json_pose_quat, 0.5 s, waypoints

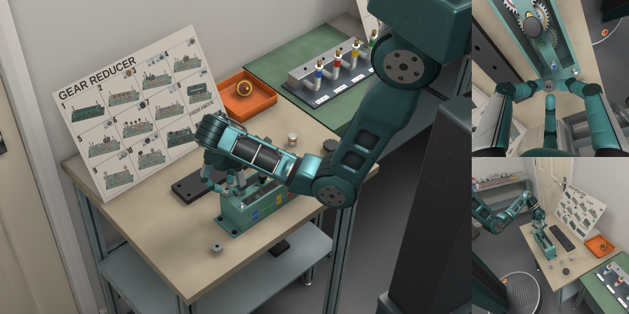R 404 149 109, 0 0 -100, -65 76 0, 22, tips 0 -20 150, 16 9 150, -16 9 150. Base. Camera -499 666 1243, 61 -36 -71, -53 -85 -1
{"arm": {"position": [0.404, 0.149, 0.109], "rotation": [0.000, -0.345, 0.938, 0.001], "gripper": 0.022, "thumb": [0.000, -0.020, 0.150], "index": [0.016, 0.009, 0.150], "middle": [-0.016, 0.009, 0.150]}, "base": [0.000, 0.000, 0.000]}

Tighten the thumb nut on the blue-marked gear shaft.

{"arm": {"position": [0.407, 0.148, 0.096], "rotation": [0.000, -0.564, 0.826, 0.002], "gripper": 0.036, "thumb": [0.000, -0.026, 0.153], "index": [0.023, 0.013, 0.153], "middle": [-0.023, 0.013, 0.153]}, "base": [0.000, 0.000, -0.001]}
